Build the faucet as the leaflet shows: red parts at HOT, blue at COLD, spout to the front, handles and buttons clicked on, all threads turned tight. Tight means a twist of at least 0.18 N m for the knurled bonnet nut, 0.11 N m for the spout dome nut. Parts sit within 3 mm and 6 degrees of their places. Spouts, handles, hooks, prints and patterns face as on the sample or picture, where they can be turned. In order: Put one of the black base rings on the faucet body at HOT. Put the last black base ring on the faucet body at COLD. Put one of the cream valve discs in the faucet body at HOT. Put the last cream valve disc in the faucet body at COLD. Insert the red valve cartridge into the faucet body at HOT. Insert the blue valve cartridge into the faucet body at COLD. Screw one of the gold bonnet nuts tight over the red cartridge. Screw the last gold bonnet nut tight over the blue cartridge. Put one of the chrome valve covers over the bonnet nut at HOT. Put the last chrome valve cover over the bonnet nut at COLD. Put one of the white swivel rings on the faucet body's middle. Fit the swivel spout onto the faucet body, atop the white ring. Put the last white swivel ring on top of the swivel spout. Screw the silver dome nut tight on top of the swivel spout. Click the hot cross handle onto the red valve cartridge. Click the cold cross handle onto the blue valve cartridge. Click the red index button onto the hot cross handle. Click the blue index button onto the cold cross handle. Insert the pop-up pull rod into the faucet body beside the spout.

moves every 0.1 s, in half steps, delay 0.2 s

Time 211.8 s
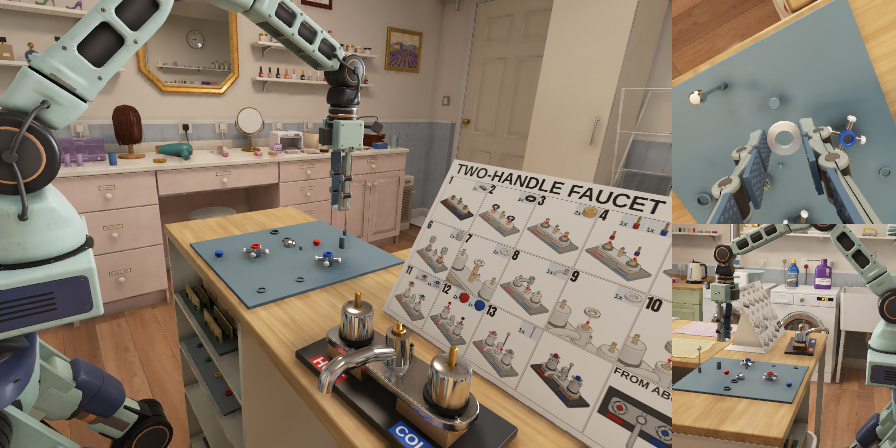C518 R500554463500600501544501410030e436449412

R519498393498494501500
R519496388498492501500
R520496390500492500500
R518498394500494500500
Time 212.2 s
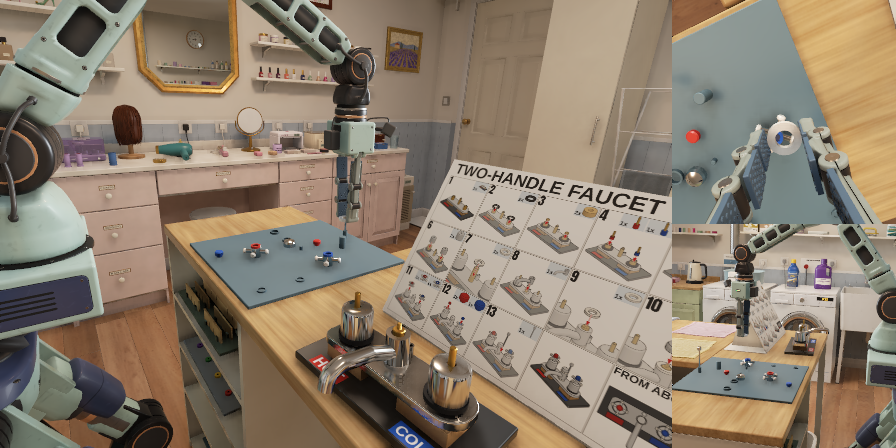C518 R505553439500600500548500413030e434444401

R516498392498494501500
R518498391498492501500
R520498390498492501500
R518498391499492498500
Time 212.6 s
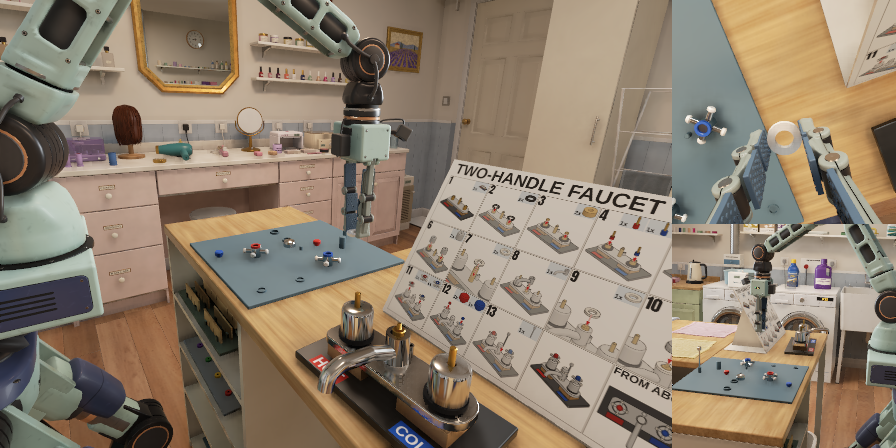C518 R509553415500600500553501415030e434442392

R518496391499492498500
R518496391497492499500
R519498393498492501500
R520500390500492500500
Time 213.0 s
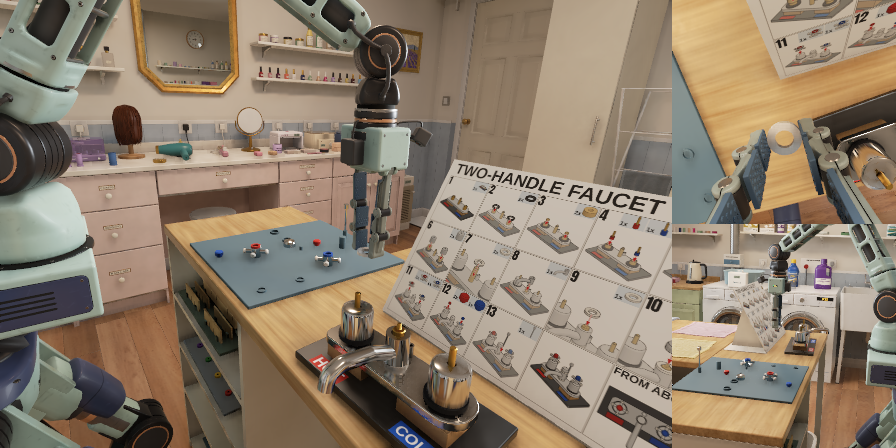C518 R513552391500600501558500419030e435441383

R519500388500494500500
R518500394497496499500
R518504401497494499500
R513512419
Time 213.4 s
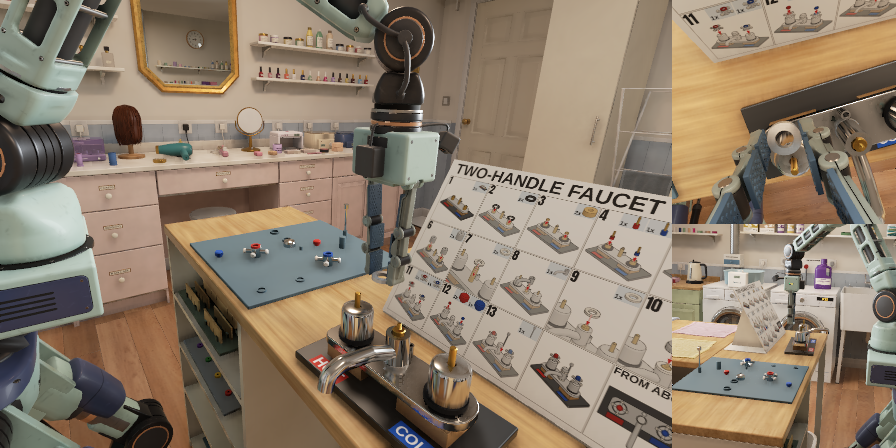C518 R517552367500600501563501422030e439444374

R508522451500498500500
R504520481499498498500
R502510496
hold
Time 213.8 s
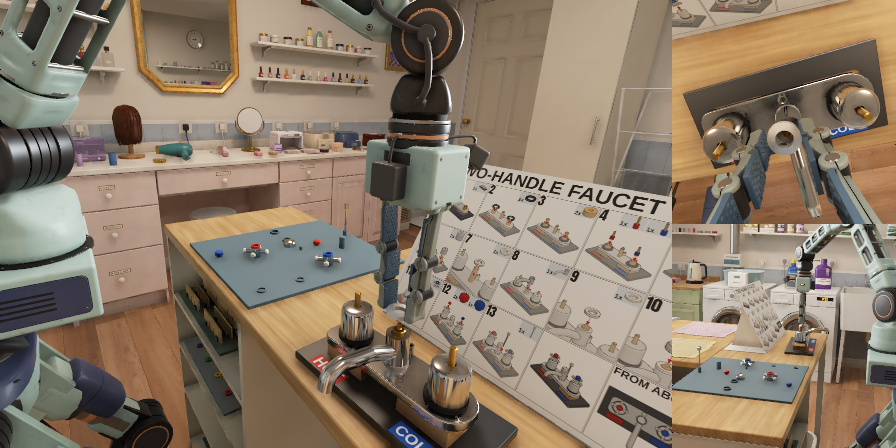C518 R520555353500600500565501424030e443447369

hold
R498502501
R498506501
R500510500
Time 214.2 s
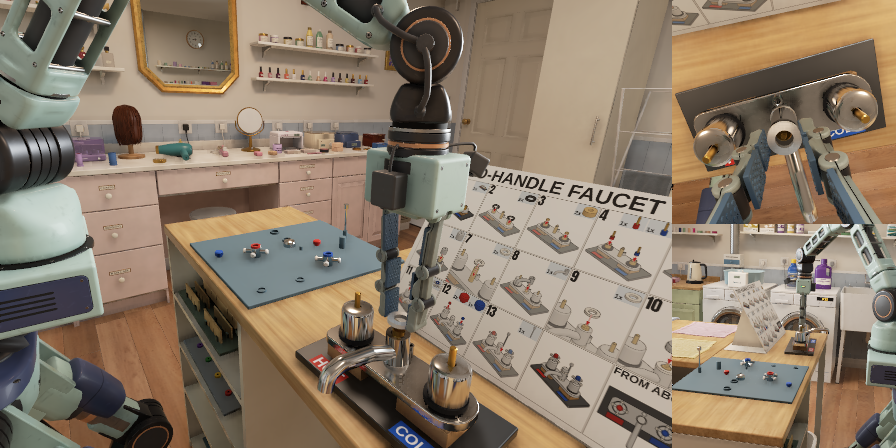C518 R520556352500600500565500424030e443447369

R500512500
R500510500
R500510500
R500510500
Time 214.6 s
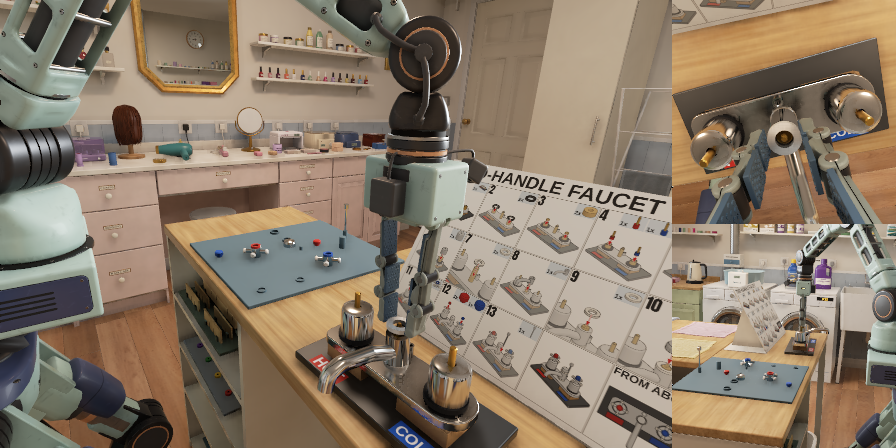C518 R520558352500600500565500424030e443448369

R500508500
R500504500
R500504500
hold
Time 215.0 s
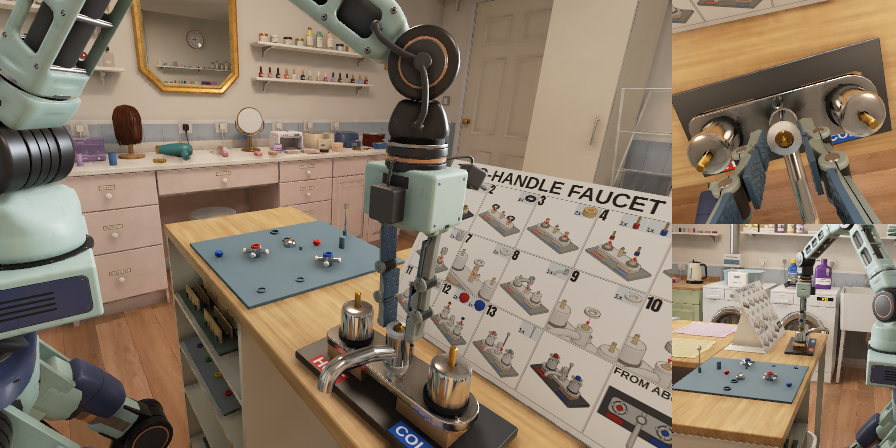C518 R520559352500600500565500424030e444448369

hold
R500504500501500502510
hold
R500502500
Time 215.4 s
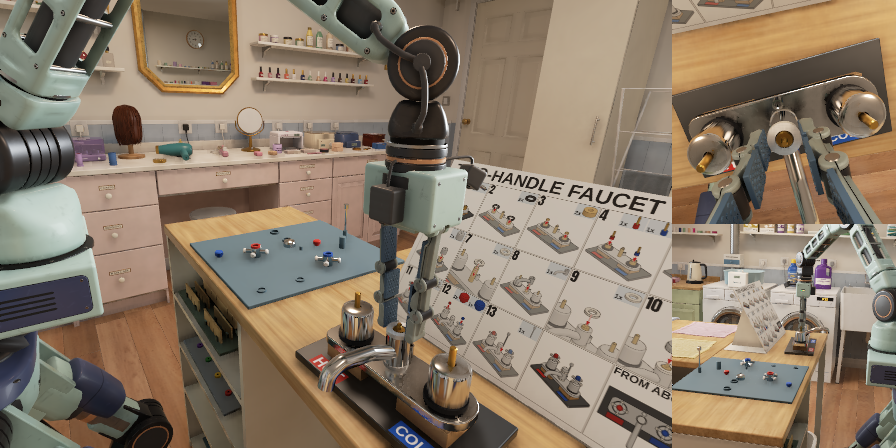C518 R520560353500600500565500424033e444448369

hold
hold
R500494500
R500488500
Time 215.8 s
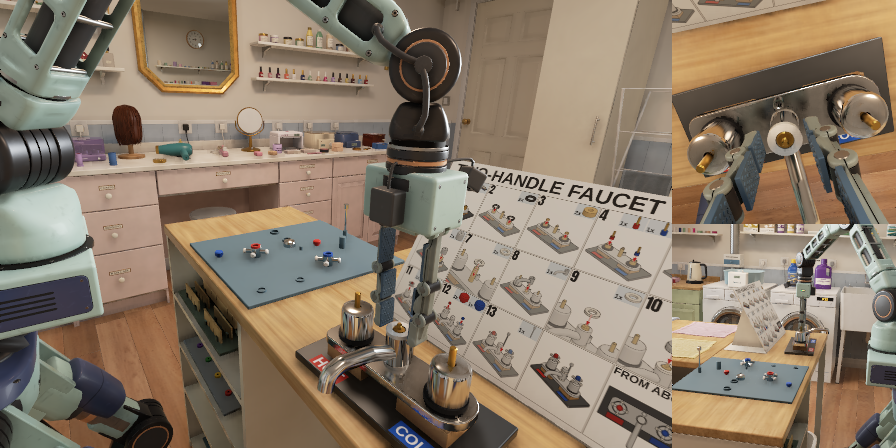C518 R520560353500600500565501424041e444448369

R500478500
R499472503500500500503
R490468524500498500500
R480468550500494500500
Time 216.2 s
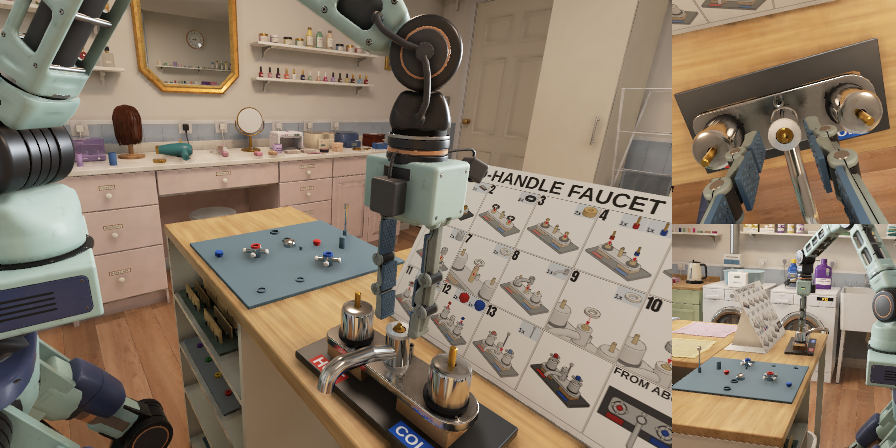C518 R520556353500600500565500424044e443447369

R468480577500486500500
R460494595498478501500
R459504600498476501500
R459510603500478500500
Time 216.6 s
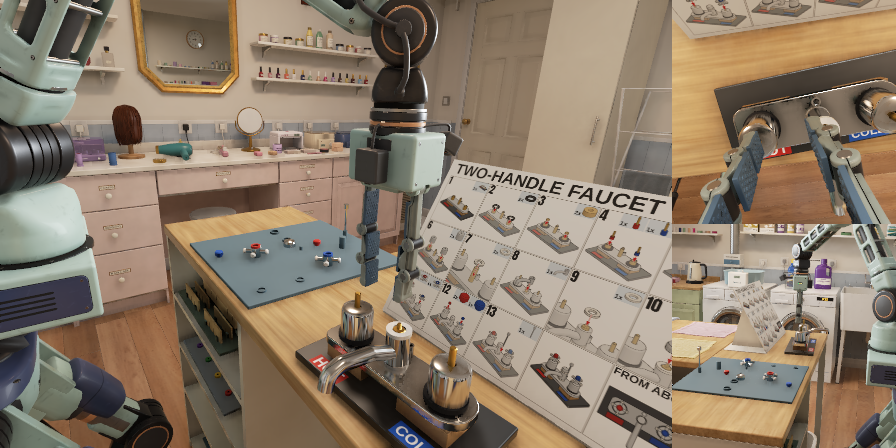C518 R513551368500600500573500431044e435441375

R457512604501478502500
R457514604501478502500
R459516600501478502500
R459516600501478502500
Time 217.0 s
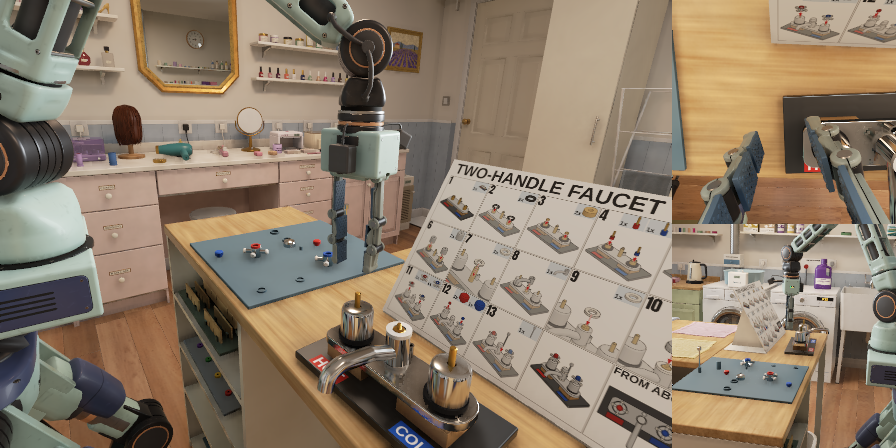C518 R504554391500600499583500445044e429438382

R459516603502478499500
R457516604502478499500
R456516602501478502500
R459516600501476502500
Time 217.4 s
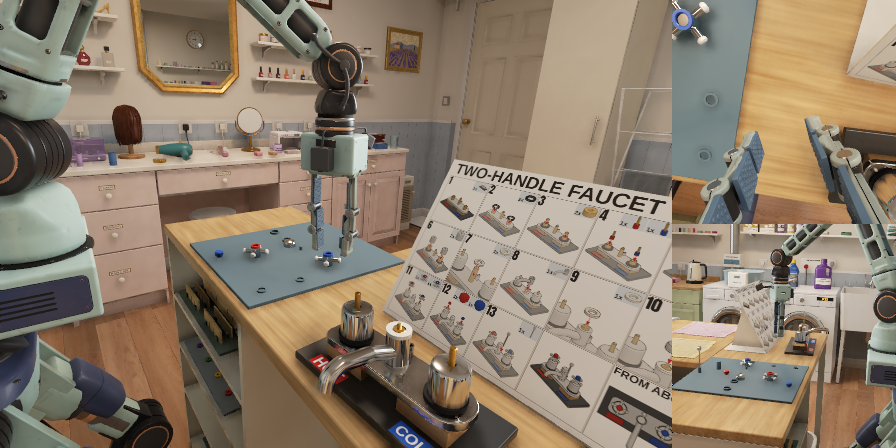C518 R494557413500600500591499459044e426437388

R459518603501478502500
R457520601500482500500
R459522603502480499500
R461524599502480499500
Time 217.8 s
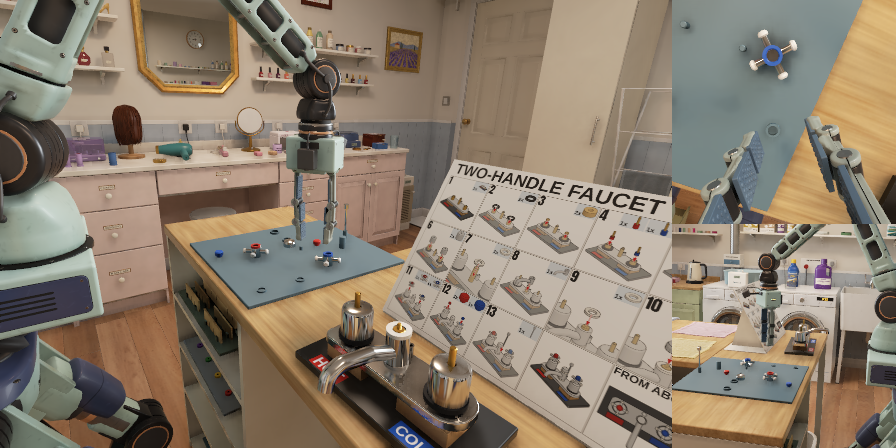C518 R485561435500600499597500475044e427438396

R459528600501480502500e520520540
R457530601501480502500
R460530597502480499500
R462528591502480499500
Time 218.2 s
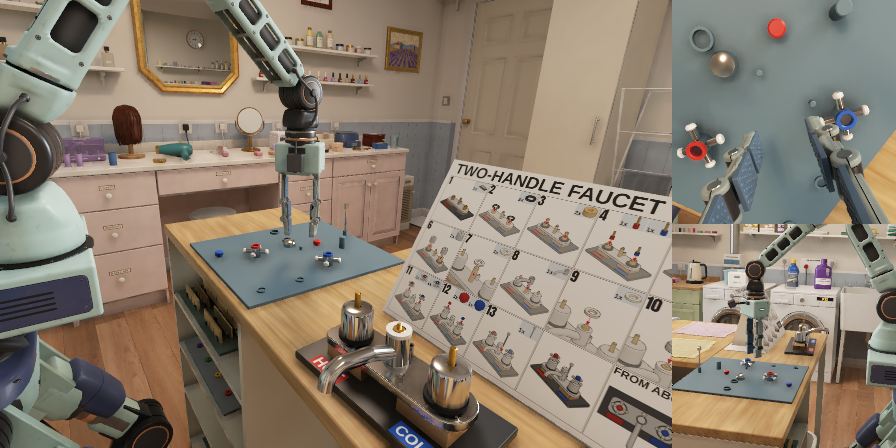C518 R476567457500600499600500490044e430443405

R473526567501486502500
R486522536501492502500
R495512513
R498504504
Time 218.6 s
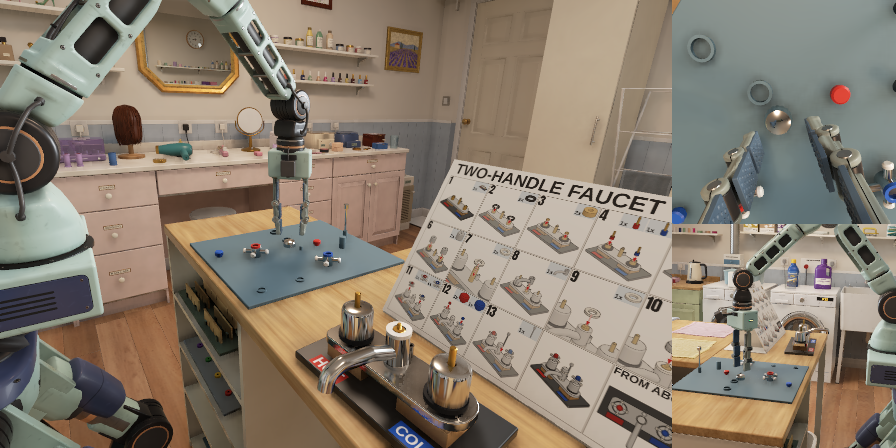C518 R469573472499600499600501501044e433448414

R500500500502500499500
hold
R500502500
R500516500
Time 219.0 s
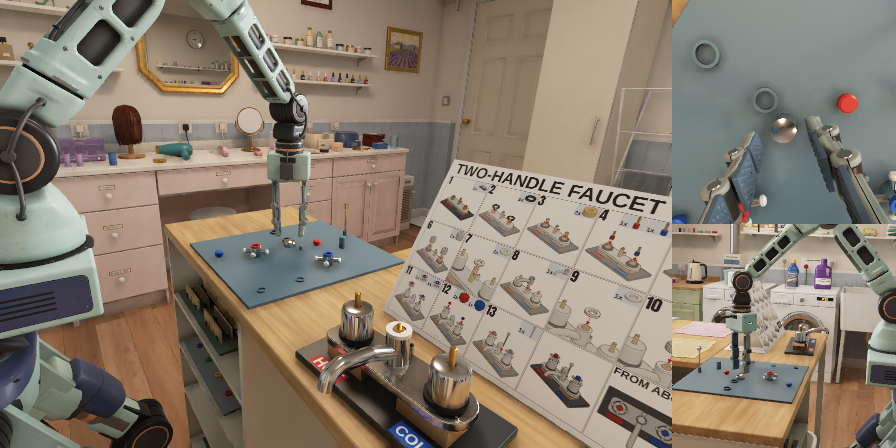C518 R469574472500600500600500501044e433448415

R498528501
R497530499
R499522498
R502512499
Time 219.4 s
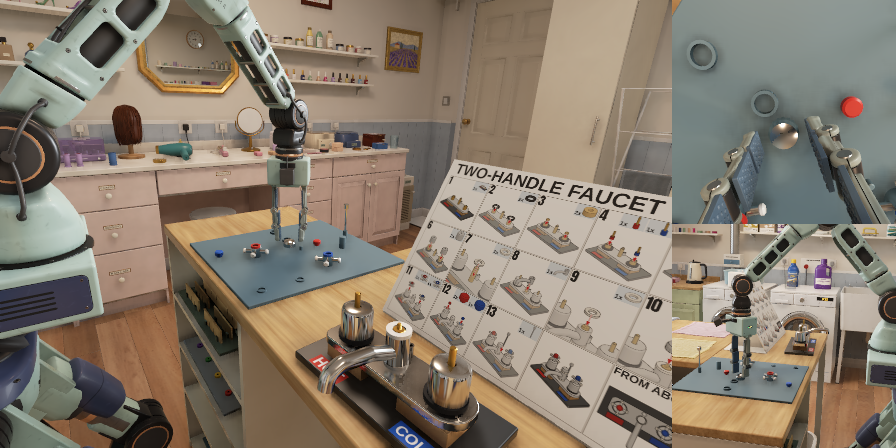C518 R469578473500600500600500502044e434450416

hold
R500500500
hold
R500500500500500500479
hold
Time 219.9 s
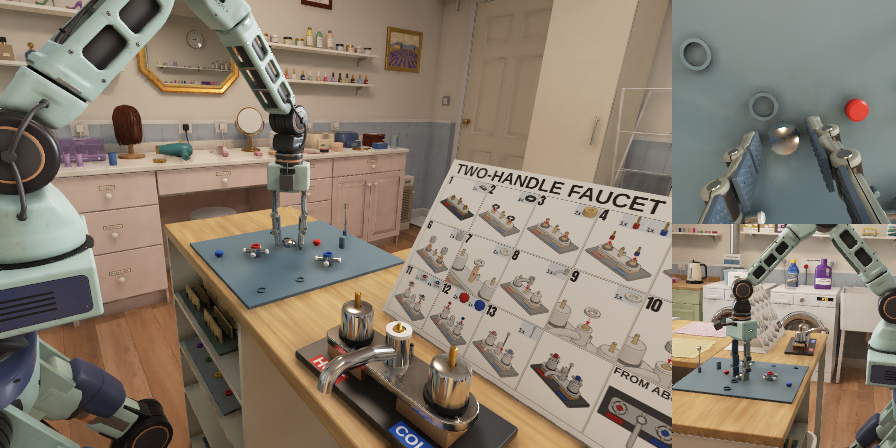C518 R469580472500600500600500501044e435450417

hold
hold
hold
hold
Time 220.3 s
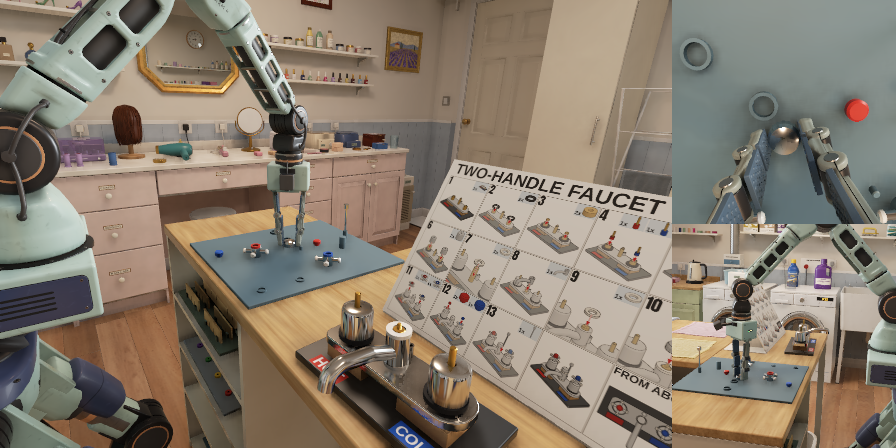C518 R469580472500600500600500502029e435450417

hold
R500500500500500500490
R500498500
R500494500
R500488500
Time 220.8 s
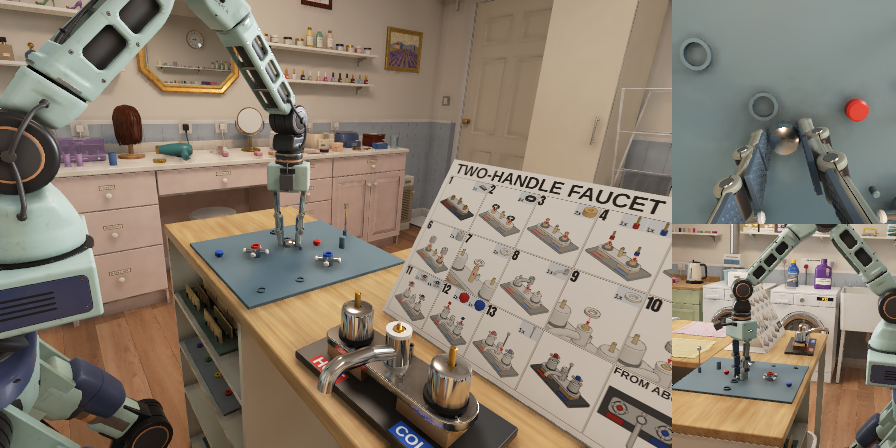C518 R469580472500600500600500501029e435450417

R500478500
R502468496
R509460477
R517458457500502500500
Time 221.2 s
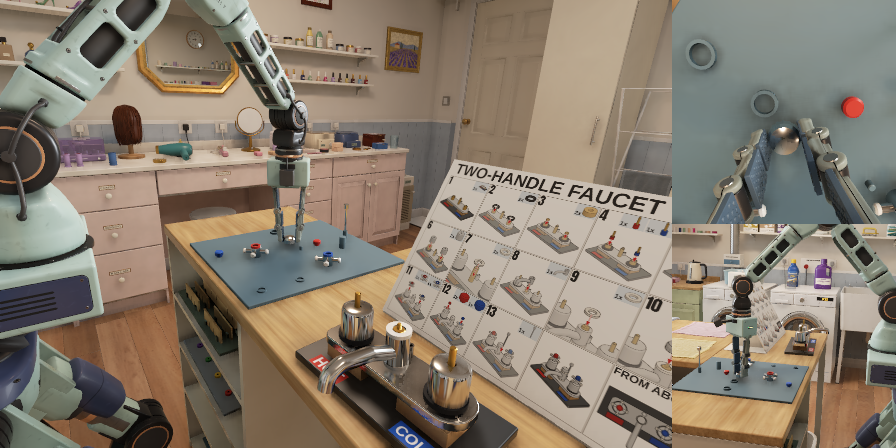C518 R469575472500600500600500501029e433448415

R525462440500510500500
R530470427500518500500
R535474413498524501500
R538476407498524501500
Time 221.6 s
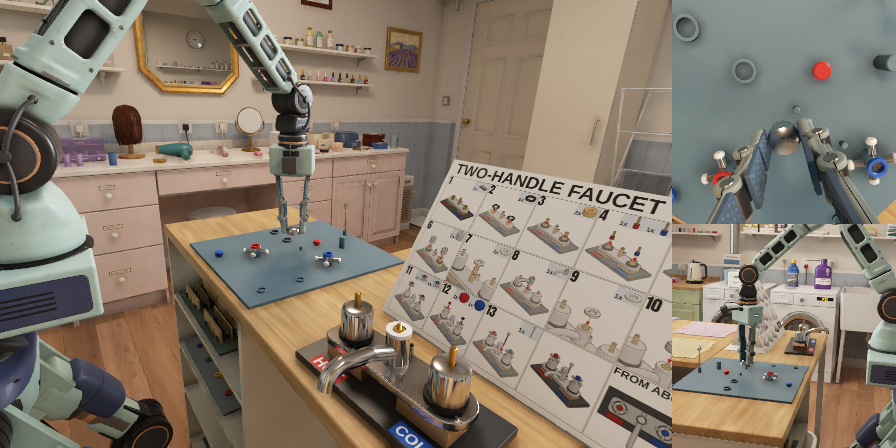C518 R474567460500600500600500494029e430443406

R542478404500522500500
R540480405500520500500
R540480403498520501500
R537480405498520501500
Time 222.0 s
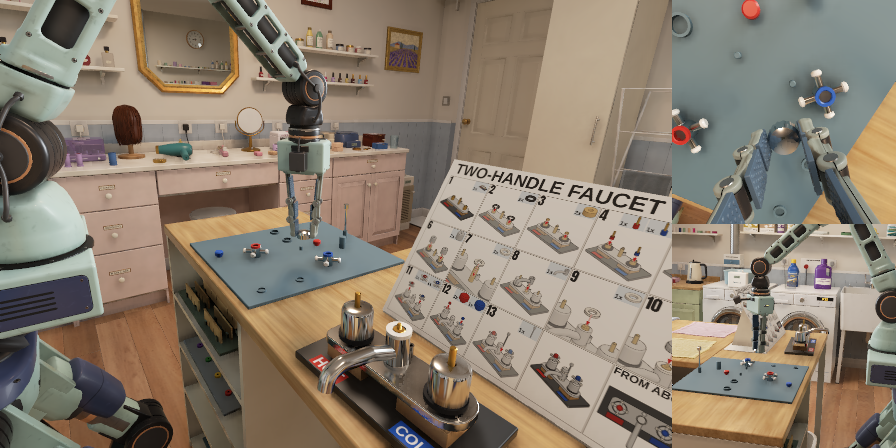C518 R483562439500600501597500477029e428439396

R540478405499520498500
R540478405499520498500
R538480407498520501500
R540480405498522501500
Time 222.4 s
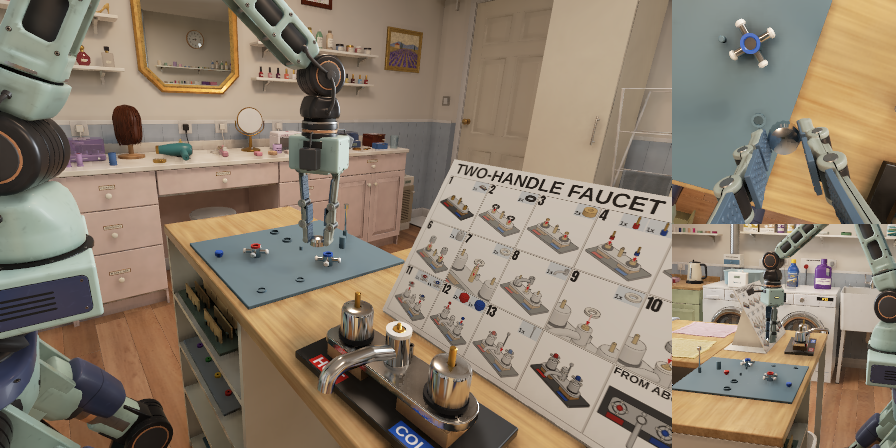C518 R492558418500600501593500463029e426437389

R540480405499520498500
R538482407499516498500
R539484404498518501500
R542488404498520501500
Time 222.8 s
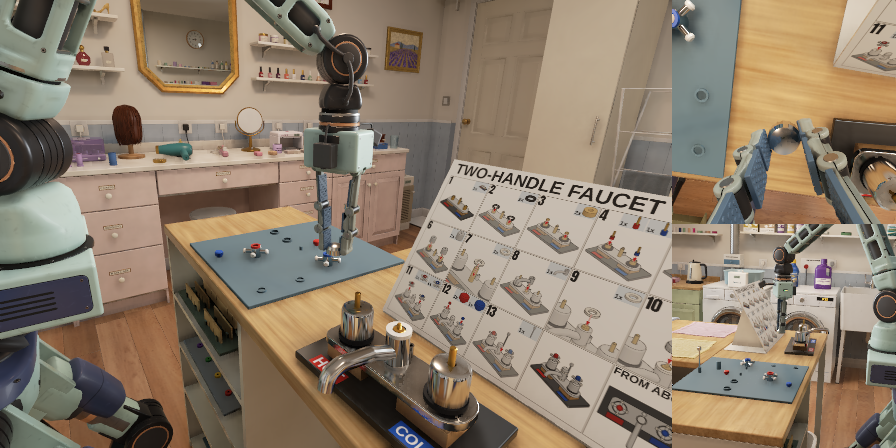C518 R501553398500600500586500450029e427437383

R540490405499520498500
R540490405499520498500
R540494403500520500500
R540498403500520500500
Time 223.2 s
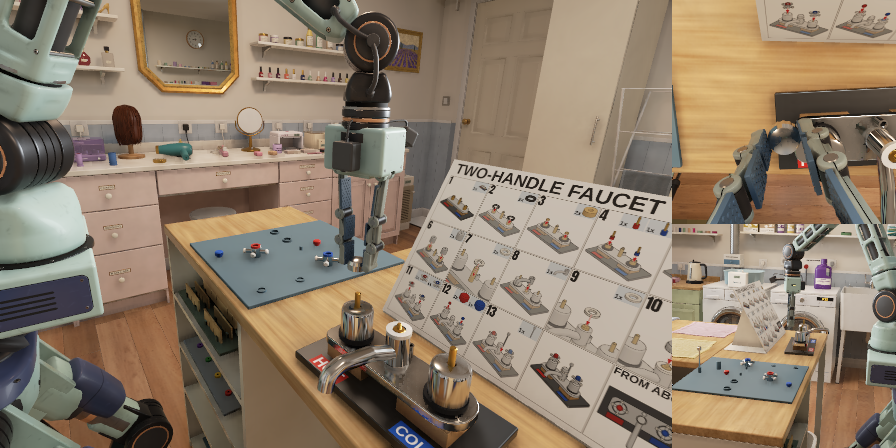C518 R510551377500600500578500437029e432439377

R538500407499520498500
R535500413499518498500
R524510443499512498500
R513518469
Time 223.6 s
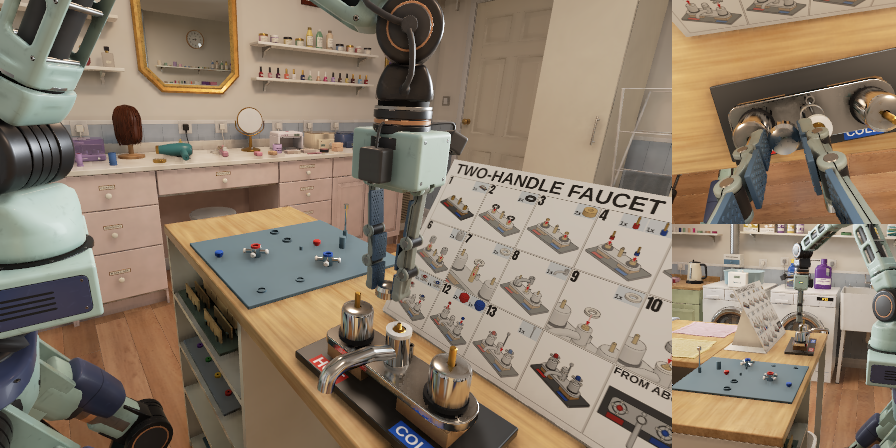C518 R518551356500600501567501426029e440444371

R505512489497502499500
hold
hold
hold
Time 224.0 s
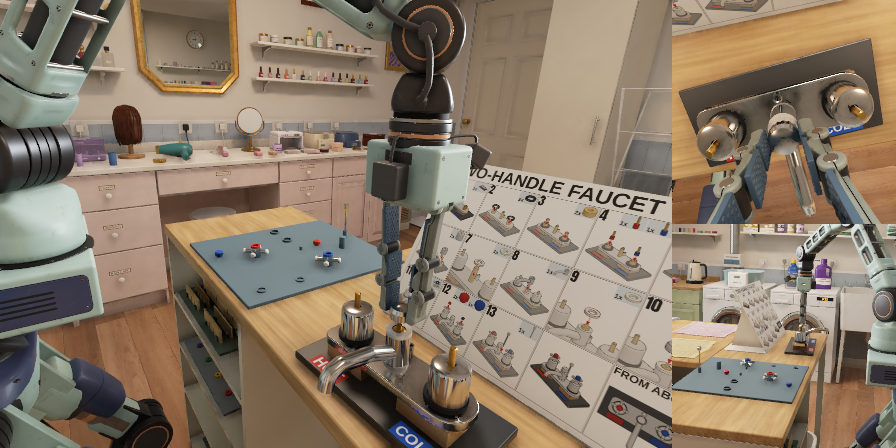C518 R520553352500600500565500424029e442446369

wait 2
R498504501
R498508501
R500510500
R500510500
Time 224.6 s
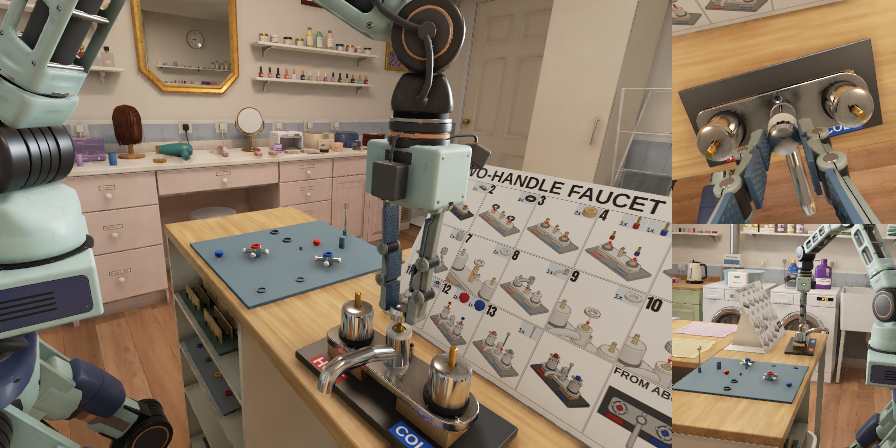C518 R520554352500600500565500424029e442446369

R500512500
R500510500
R500508500
R500506500
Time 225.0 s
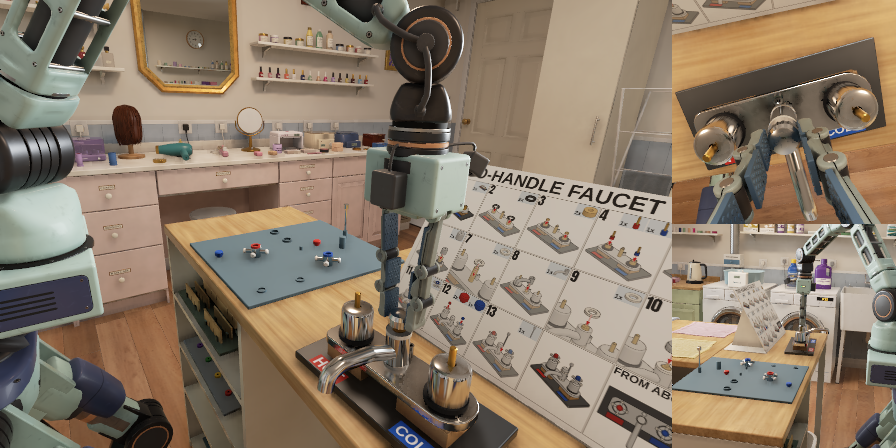C518 R520556352500600500565500424029e443447369

hold
R500500500
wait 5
R500500500500532500500
R500500500502566499500
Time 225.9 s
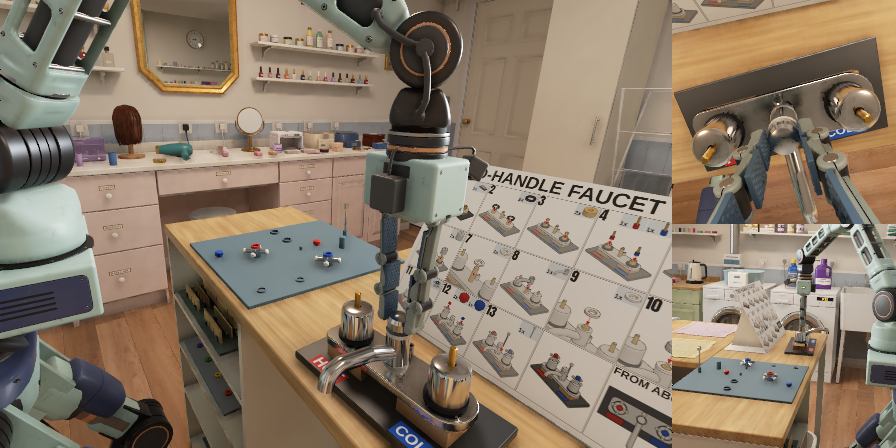C518 R520557352500600500565500424029e443447369

R500500500502588499500
R501500502500598500500
R501500502500606500500
R501500502500606500500
